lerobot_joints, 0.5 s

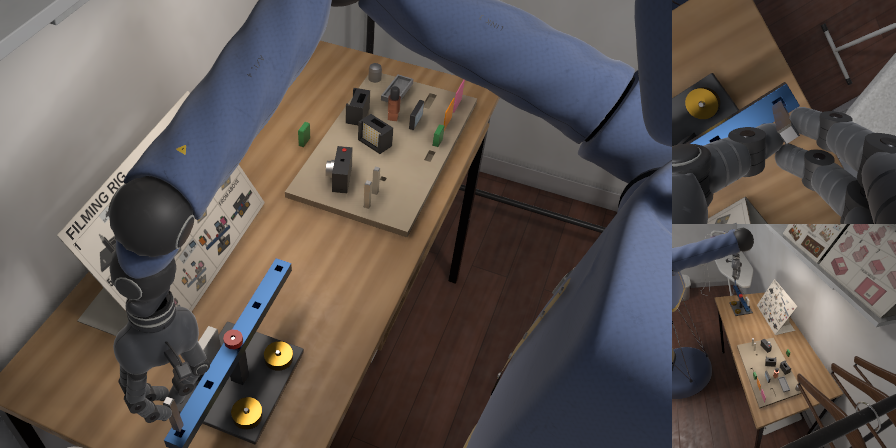R joints 109 -9 -102 101 -66 15 129, 544 332 216, -2 9 -100, 30 95 8, 0, tips 0 -12 176, 15 14 179, -15 4 175. Torso joints 714. Base. Camera 21 590 1156, 43 -52 -73, -77 -64 0
{"j1.pos": 108.9, "j2.pos": -8.6, "j3.pos": -102.1, "j4.pos": 100.7, "j5.pos": -66.2, "j6.pos": 14.8, "j7.pos": 128.9, "grip.pos": 0, "thumb_x.pos": 0.0, "thumb_y.pos": -11.7, "thumb_z.pos": 176.1, "index_x.pos": 15.2, "index_y.pos": 13.5, "index_z.pos": 178.8, "middle_x.pos": -15.2, "middle_y.pos": 4.1, "middle_z.pos": 175.4, "t1.pos": 713.6, "forward.pos": 0.0, "left.pos": 0.0, "turn_left.pos": 0.0}

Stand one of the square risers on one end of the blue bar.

{"j1.pos": 108.1, "j2.pos": -7.7, "j3.pos": -102.0, "j4.pos": 101.7, "j5.pos": -65.3, "j6.pos": 13.3, "j7.pos": 129.6, "grip.pos": 0, "thumb_x.pos": 0.0, "thumb_y.pos": -4.6, "thumb_z.pos": 173.1, "index_x.pos": 15.2, "index_y.pos": 0.6, "index_z.pos": 173.8, "middle_x.pos": -15.2, "middle_y.pos": 4.4, "middle_z.pos": 175.2, "t1.pos": 713.5, "forward.pos": -0.1, "left.pos": 0.1, "turn_left.pos": 0.0}
